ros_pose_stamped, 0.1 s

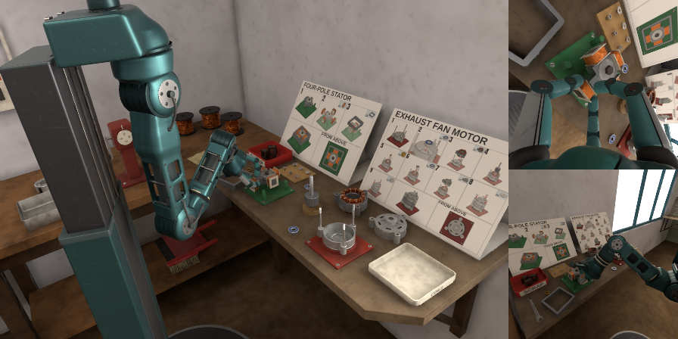R 328 266 79, 63 24 -74, 66 -67 33, 26, tips 0 -27 152, 9 5 146, -24 14 152. Base. Camera 170 -848 732, 12 87 -49, 98 -19 -9
pose: {position: {x: 0.3277, y: 0.2660, z: 0.0786}, orientation: {x: 0.842, y: 0.403, z: 0.359, w: 0.026}}
gripper: {position: 0.0262}
thumb: {thumb_x: 0.0000, thumb_y: -0.0265, thumb_z: 0.1518}
index: {index_x: 0.0087, index_y: 0.0050, index_z: 0.1460}
middle: {middle_x: -0.0240, middle_y: 0.0138, middle_z: 0.1517}
base: {forward: 0.0000, left: 0.0000, turn_left: 0.000}

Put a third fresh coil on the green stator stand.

pose: {position: {x: 0.3318, y: 0.2652, z: 0.0800}, orientation: {x: 0.829, y: 0.398, z: 0.392, w: 0.032}}
gripper: {position: 0.0115}
thumb: {thumb_x: 0.0000, thumb_y: -0.0147, thumb_z: 0.1469}
index: {index_x: 0.0083, index_y: 0.0054, index_z: 0.1460}
middle: {middle_x: -0.0104, middle_y: 0.0048, middle_z: 0.1456}
